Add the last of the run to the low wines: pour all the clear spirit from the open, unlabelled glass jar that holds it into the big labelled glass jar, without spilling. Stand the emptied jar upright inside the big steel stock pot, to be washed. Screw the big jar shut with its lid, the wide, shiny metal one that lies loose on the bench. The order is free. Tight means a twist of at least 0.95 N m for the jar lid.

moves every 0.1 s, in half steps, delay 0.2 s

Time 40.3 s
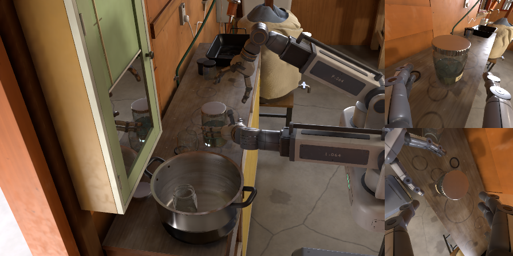C534 R525691580459591506427464558114t500433645i512565647m488565647e572647573 L515720562468537587594499535126t500576645i512425646m488426646e559695501

hold
hold
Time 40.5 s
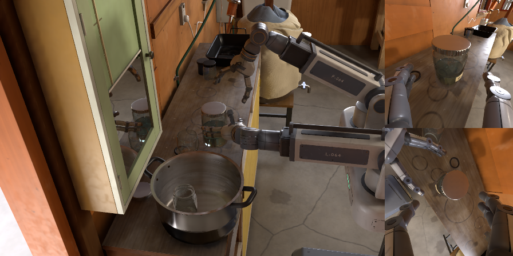C534 R525691580459591506427464558114t500433645i512565647m488565647e572647573 L515720562468537587594499535126t500576645i512425646m488426646e559695501

hold
hold
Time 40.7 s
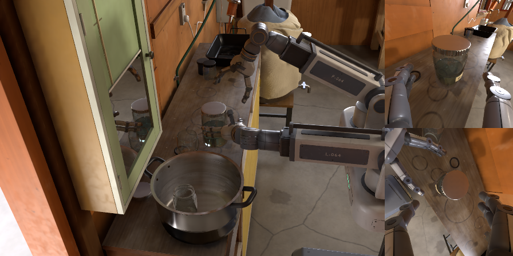C534 R525691580459591506427464558114t500433645i512565647m488565647e572647573 L515720562468537587594499535126t500576645i512425646m488426646e559695501

hold
hold
